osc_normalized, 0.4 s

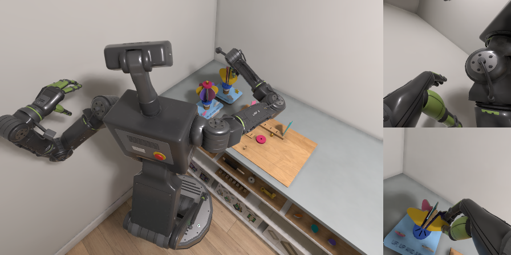R 608 -193 173, 10 10 -99, 91 -41 5, 0, tips 15 39 124, 24 53 126, 6 55 125, -10 40 63, -21 39 57. L 10 344 373, 69 14 -71, -73 17 -66, 96, tips 15 12 123, 21 -106 124, 4 -106 125, -13 -107 122, -28 -104 102. Base. Camera -345 -292 879, 57 23 -79, 33 -94 -4

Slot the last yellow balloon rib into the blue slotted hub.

[0.068, -0.009, 0.003, -0.001, 0.000, 0.416, 1.00, 0.000, 0.000, 0.000, 0.000, 0.000, 0.000, 0.000, 0.000, 0.000, 0.000, 0.000, 0.000, 0.000, 0.000, 0.000, 0.000, 0.000, 0.000, 0.000, 0.000, 0.000, -1.00, 0.000, 0.000, 0.000, 0.000, 0.000, 0.000, 0.000, 0.000, 0.000, 0.000, 0.000, 0.000, 0.000, 0.000, 0.000, 0.000, 0.000, 0.000]
